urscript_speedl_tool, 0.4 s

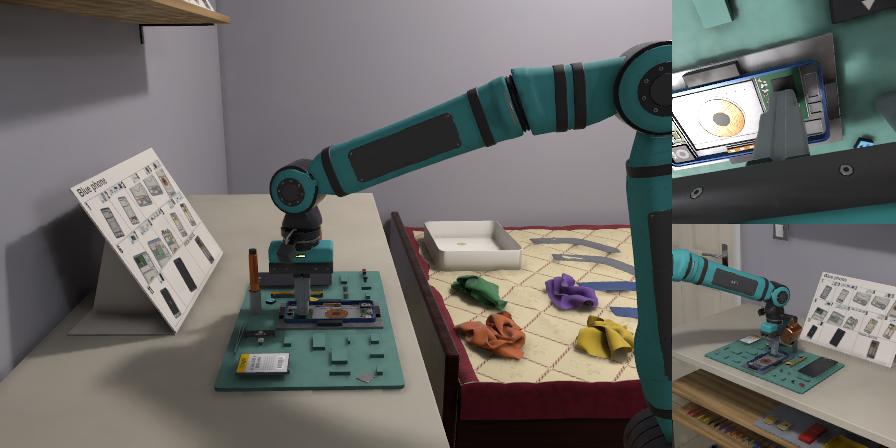R -64 441 958, 0 100 0, -100 0 0, 0. Base. Camera 1274, 0 29 96, 100 1 0

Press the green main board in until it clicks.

speedl(in_tool([0.007, 0.003, 0.008, 0.00, 0.00, 0.00]), a=5)
rq_move(254)
set_base([0.000, 0.000, 0.000])
